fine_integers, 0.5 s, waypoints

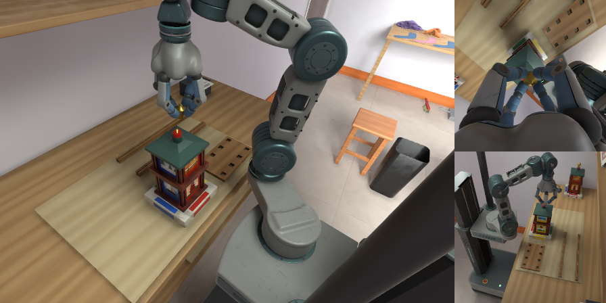R 398 40 326, 1 0 -100, -98 -18 -1, 22, tips 0 -19 157, 20 0 157, 0 21 157, -21 0 157. Base. Camera 31 381 655, 40 -61 -68, -80 -60 8
39783,4001,32628,-24134,20043,-85,2152,0,-1941,15705,2019,0,15654,0,2111,15735,-2078,0,15683,0,0,0

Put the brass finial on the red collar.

38504,6773,32071,-25727,18001,-4,707,0,-433,15005,30,0,14570,0,-241,14535,59,0,14562,1,2,2
